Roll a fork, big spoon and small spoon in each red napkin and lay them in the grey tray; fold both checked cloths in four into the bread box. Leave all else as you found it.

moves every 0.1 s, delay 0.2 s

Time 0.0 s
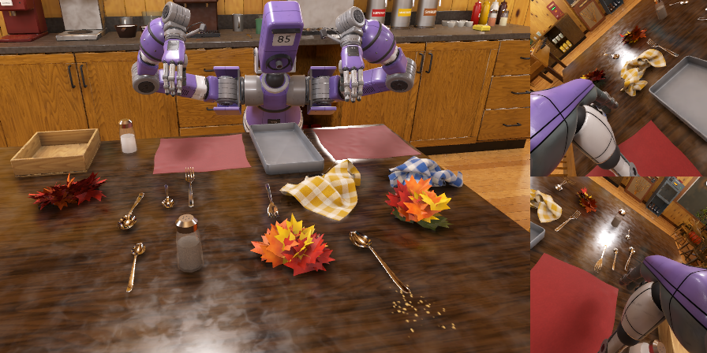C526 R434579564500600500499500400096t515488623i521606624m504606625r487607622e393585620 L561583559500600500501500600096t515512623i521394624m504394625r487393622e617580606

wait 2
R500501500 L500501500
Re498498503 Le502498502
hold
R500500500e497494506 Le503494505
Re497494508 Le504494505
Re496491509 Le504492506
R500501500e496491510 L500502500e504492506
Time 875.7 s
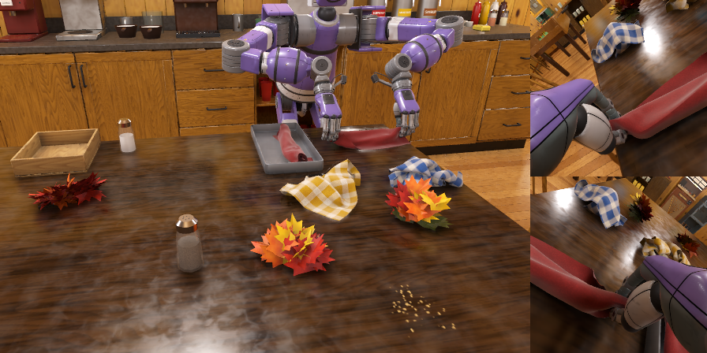C526 R553620564500600500517500401000t516543622i521557626m504555625r488550622e475564605 L612620574500600501483500598000t516454621i520439626m504442625r487446622e667549641

R500492500 L500492500
R500492500 L500492500
R500492500 L500492499
R500492500 L500493500
R500492500 L500492500
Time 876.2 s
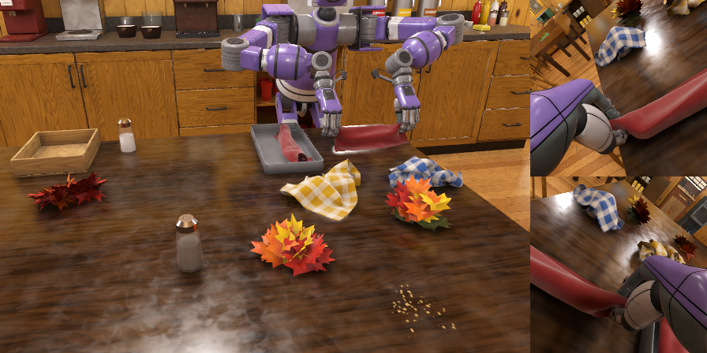C526 R553617564500600500517500401000t516543622i521557626m504555625r488550622e474562605 L612617574500600501482500598000t517454622i520439626m505442624r487446622e667547641

R500493500 L500493500e499493500
R500494500 L500494500
R500496500 L500496500
R500498500 L500498500
hold
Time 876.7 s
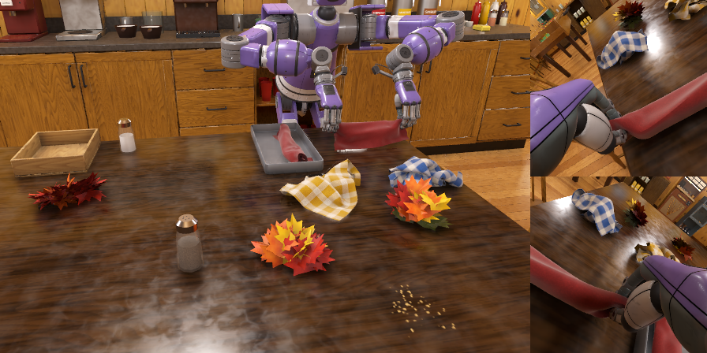C526 R553613564500600500517500401000t516543622i521557626m504555625r488550622e474560605 L612613574500600500482500598000t517454622i520439626m505442624r487446622e667545642

L500499500
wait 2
R500498500 L500499500
R500497500 L500498500
R500496500 L500496500
R500494500 L500494500
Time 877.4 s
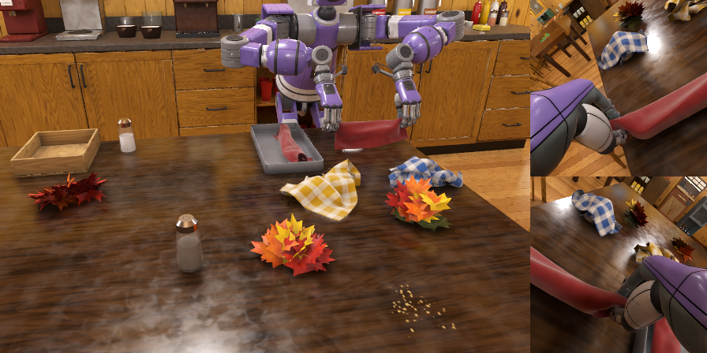C526 R553613564500600500517500401000t516543622i521557626m504555625r488550622e474560605 L612613574500600501482499598000t517454622i520439626m505442624r487446622e667544642

R500492500 L500492500
R500492500 L500491500
R500492500 L500491500
R500492500 L500492500
R500491500 L500491500
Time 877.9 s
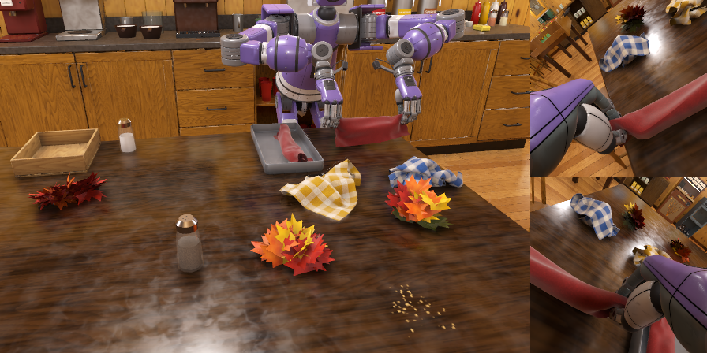C526 R553609564500600500517500401000t516543622i521557626m504555625r488550622e474559605 L612609574500600501482500598000t517454622i520439626m505442624r487446622e667543642

R500491500 L500491500
R500491500e500492499 L500491500
R500491500 L500491500
R500491500 L500491500
R500491500 L500491500
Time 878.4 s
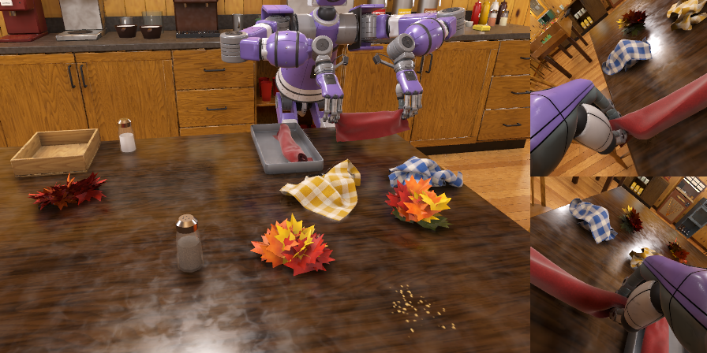C526 R553604564500600500517500401000t516543622i521557626m504555625r488550622e474556605 L612604574500600501482500598000t517454622i520439626m505442624r487446622e668541643

R501492500 L500492500e499493501
R501493500 L500493500m500505498
R500495500 L500496500
R500496500 L500497499
L500499500
